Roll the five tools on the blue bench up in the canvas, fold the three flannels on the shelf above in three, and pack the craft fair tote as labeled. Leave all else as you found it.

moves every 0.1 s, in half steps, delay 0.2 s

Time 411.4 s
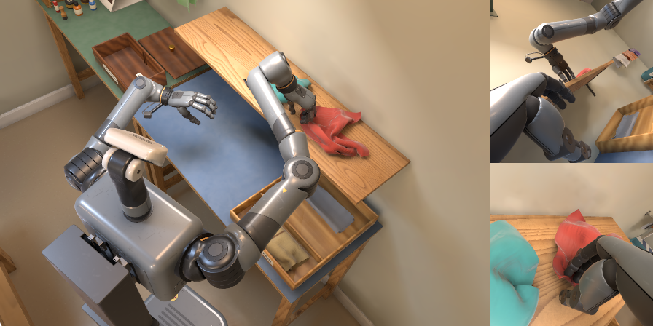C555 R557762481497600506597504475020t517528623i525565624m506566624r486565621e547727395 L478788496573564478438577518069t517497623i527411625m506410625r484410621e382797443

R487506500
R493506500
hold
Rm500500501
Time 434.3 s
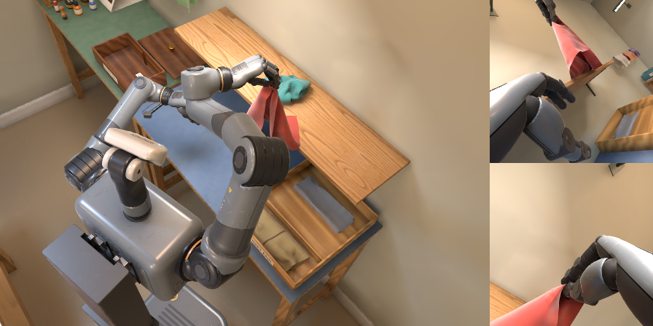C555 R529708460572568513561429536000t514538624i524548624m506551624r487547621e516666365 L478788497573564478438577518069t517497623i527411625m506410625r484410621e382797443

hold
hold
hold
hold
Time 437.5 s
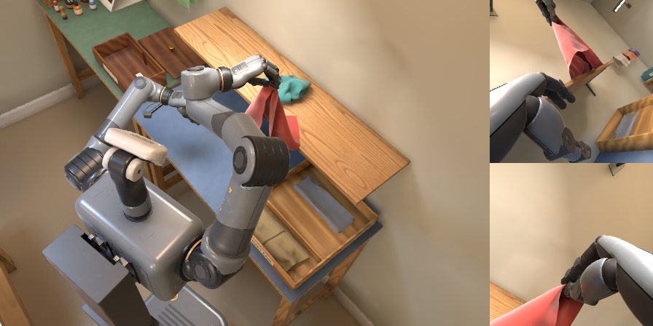C555 R529708460572568513561429536000t514538624i524548624m506551624r487547621e516666365 L478788497573564478438577518069t517497623i527411625m506410625r484410621e382797443

R500500500500506503500
R502500499500512507500
R502500499502520509500
R500502497501526512500
R500502497500528513500
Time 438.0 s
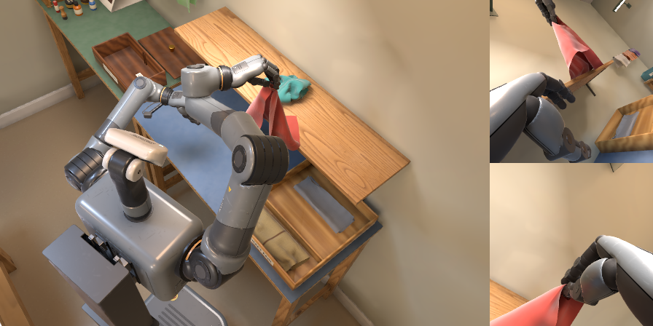C555 R529708460571570510564431533000t514538624i524548624m506551624r487547621e516666366 L478788496573564478438577518069t517497623i527411625m506410625r484410621e382797443

R500502497500526513500
R503502498501528512500
R505502496502530513500e482510529
R502504496501530514500e472506526
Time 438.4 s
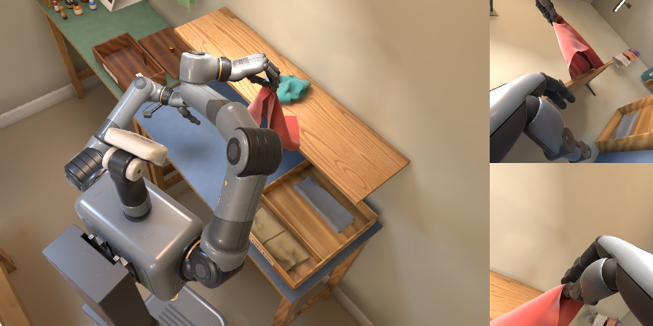C555 R529708459565576497575437519000t514538624i524549624m506551624r487547621e513668372 L478788497573564478438577518069t517497623i527411625m506410625r484410621e382797443

R500504497501530514500e465506524
R500502497500528513500
R502502496500526513500e477512523
R505502496501524512500e472510519
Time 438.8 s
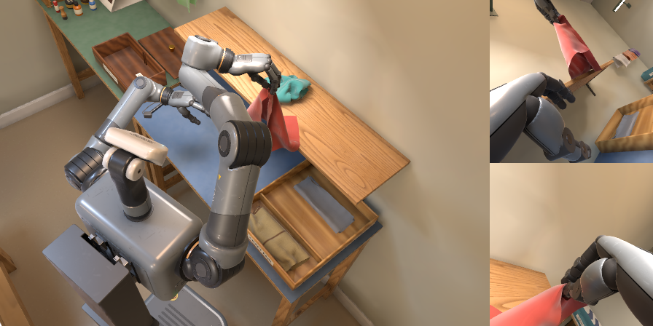C555 R530709458555582485583445500000t514538624i524549624m506551625r487547621e507670378 L478788497573564478438577518069t517497623i527411625m506410625r484410621e382797443

R505500496502520509500
R503500498500514507500
hold
R500500500500502500500
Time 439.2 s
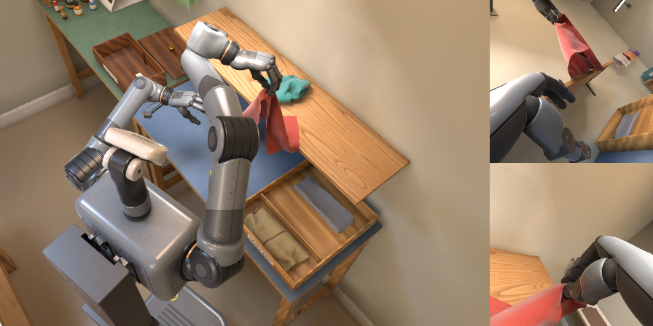C555 R530710457543587476587453484000t514538624i524549624m506551625r487547621e503673383 L478788497573564478438577518069t517497623i527411625m506410625r484410621e382797443

hold
hold
hold
hold
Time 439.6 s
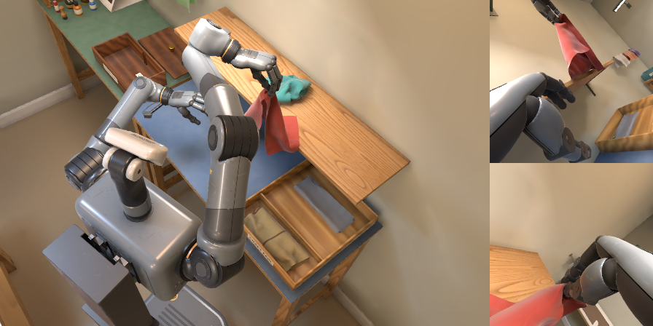C555 R530710457542587475587453482000t514538624i524549624m506551625r487547621e503673384 L478788497573564478438577518069t517497623i527411625m506410625r484410621e382797443

hold
hold
hold
hold
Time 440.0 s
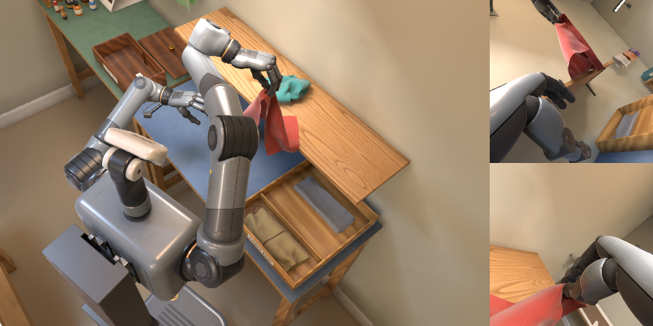C555 R530710457542587475587453482000t514538624i524549624m506551625r487547621e503673384 L478788497573564478438577518069t517497623i527411625m506410625r484410621e382797443

hold
hold
hold
hold
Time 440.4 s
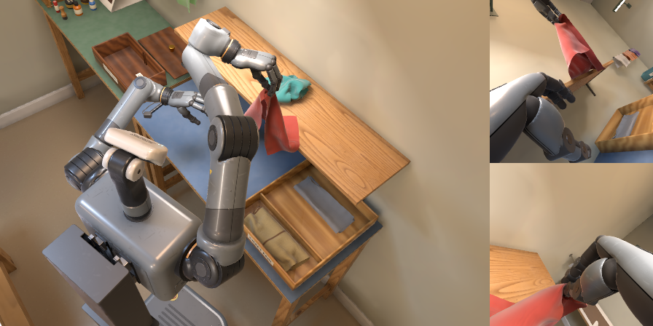C555 R530710457542587475587453482000t514538624i524549624m506551625r487547621e503673384 L478788497573564478438577518069t517497623i527411625m506410625r484410621e382797443

hold
hold
hold
hold
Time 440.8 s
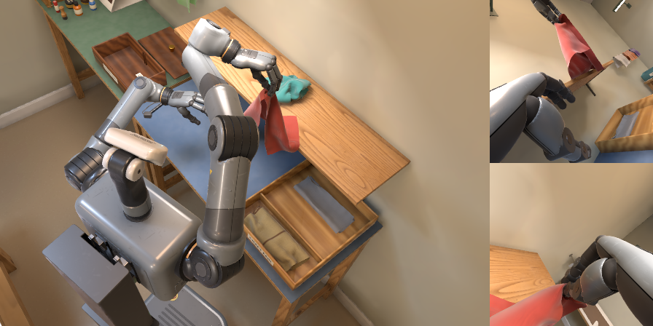C555 R530710457542587475587453482000t514538624i524549624m506551625r487547621e503673384 L478788497573564478438577518069t517497623i527411625m506410625r484410621e382797443

hold
hold
hold
hold
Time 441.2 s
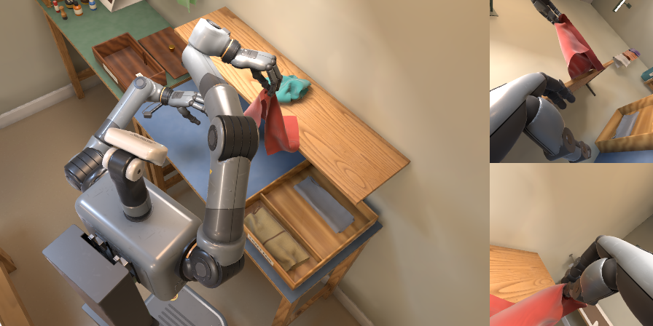C555 R530710457542587475587453482000t514538624i524549624m506551625r487547621e503673384 L478788497573564478438577518069t517497623i527411625m506410625r484410621e382797443

hold
R497500502500496500500
R493500508500490500500
R488500511502482499500
R485502514500478497500
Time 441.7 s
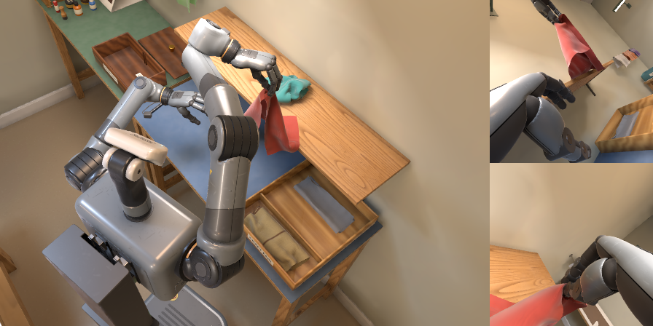C555 R530710458542587476587453483000t514538624i524549624m506551625r487547621e503673383 L478788497573564478438577518069t517497623i527411625m506410625r484410621e382797443

R485502514500478497500
R485502516500476497500e495490486
R485502519500476497500
R483502518500476497500
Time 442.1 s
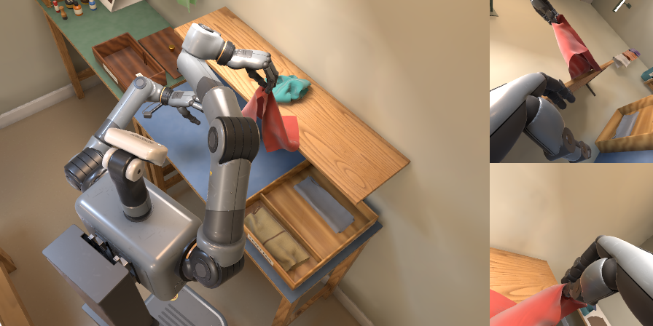C555 R527710461547587482588452496000t514538624i524549624m506551625r487547621e503672381 L478788496573564478438577518069t517497623i527411625m506410625r484410621e382797443

R485502516500474497500
R485502516502474499500
R485502516502474499500
R485502516500474497500
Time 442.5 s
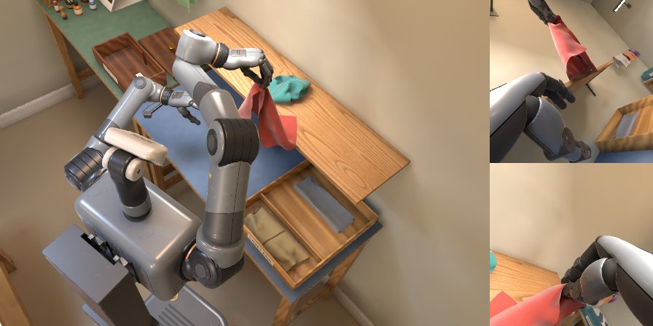C555 R524711465551586491586450512000t514538624i524549624m506551625r487547621e503670378 L478788497573564478438577518069t517497623i527411625m506410625r484410621e382797443

R485502516500476497500
R485502516500478497500
R486502515500478497500
R490502513499482498500
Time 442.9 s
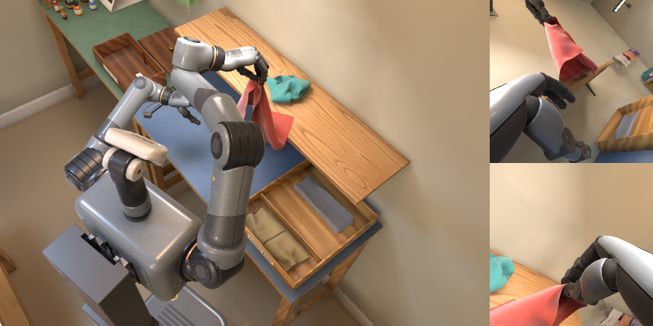C555 R521712469553585501581449528000t514538624i524549624m506551625r487547621e505669376 L478788496573564478438577518069t517497623i527411625m506410625r484410621e382797443

R495502506500488500500e519502498
R500500503e522504503
Re514504502
R500500500
